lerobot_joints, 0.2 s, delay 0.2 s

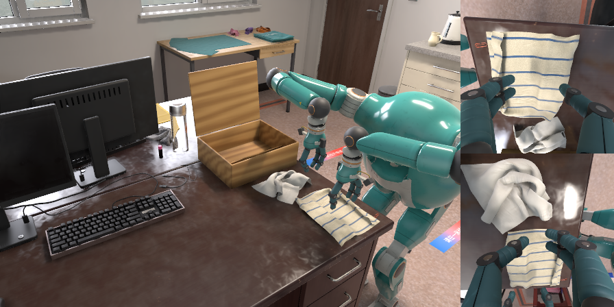R joints 127 73 -77 128 107 -87 -98, 399 -144 112, -1 0 -100, -100 -2 1, 26, tips 0 -22 146, 12 21 147, -12 21 147. L joints 134 53 -87 114 -75 80 89, 430 38 87, 0 0 -100, 100 1 0, 71, tips 0 45 145, 12 -44 146, -12 -44 147. Torso joints 322. Base. Camera 1256 599 810, -48 -72 -51, -83 55 1
{"right_j1.pos": 127.2, "right_j2.pos": 73.5, "right_j3.pos": -77.2, "right_j4.pos": 128.4, "right_j5.pos": 106.9, "right_j6.pos": -87.3, "right_j7.pos": -98.2, "right_grip.pos": 21, "right_thumb_x.pos": 0.0, "right_thumb_y.pos": -22.0, "right_thumb_z.pos": 145.8, "right_index_x.pos": 11.5, "right_index_y.pos": 20.7, "right_index_z.pos": 147.0, "right_middle_x.pos": -11.5, "right_middle_y.pos": 21.2, "right_middle_z.pos": 146.9, "left_j1.pos": 134.0, "left_j2.pos": 53.0, "left_j3.pos": -87.5, "left_j4.pos": 114.3, "left_j5.pos": -74.9, "left_j6.pos": 80.0, "left_j7.pos": 88.5, "left_grip.pos": 56, "left_thumb_x.pos": 0.0, "left_thumb_y.pos": 44.5, "left_thumb_z.pos": 145.2, "left_index_x.pos": 11.5, "left_index_y.pos": -43.5, "left_index_z.pos": 146.4, "left_middle_x.pos": -11.5, "left_middle_y.pos": -43.5, "left_middle_z.pos": 146.8, "t1.pos": 322.4, "forward.pos": 0.0, "left.pos": 0.0, "turn_left.pos": 0.0}

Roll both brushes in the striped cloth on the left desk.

{"right_j1.pos": 126.1, "right_j2.pos": 73.3, "right_j3.pos": -76.9, "right_j4.pos": 120.9, "right_j5.pos": 106.1, "right_j6.pos": -89.4, "right_j7.pos": -105.4, "right_grip.pos": 21, "right_thumb_x.pos": 0.0, "right_thumb_y.pos": -22.3, "right_thumb_z.pos": 145.9, "right_index_x.pos": 11.5, "right_index_y.pos": 20.6, "right_index_z.pos": 147.1, "right_middle_x.pos": -11.5, "right_middle_y.pos": 21.1, "right_middle_z.pos": 147.1, "left_j1.pos": 132.0, "left_j2.pos": 47.4, "left_j3.pos": -88.5, "left_j4.pos": 105.5, "left_j5.pos": -77.0, "left_j6.pos": 79.3, "left_j7.pos": 86.2, "left_grip.pos": 64, "left_thumb_x.pos": 0.0, "left_thumb_y.pos": 49.3, "left_thumb_z.pos": 145.2, "left_index_x.pos": 11.5, "left_index_y.pos": -48.4, "left_index_z.pos": 146.4, "left_middle_x.pos": -11.5, "left_middle_y.pos": -48.4, "left_middle_z.pos": 146.8, "t1.pos": 322.4, "forward.pos": 0.0, "left.pos": 0.0, "turn_left.pos": 0.0}
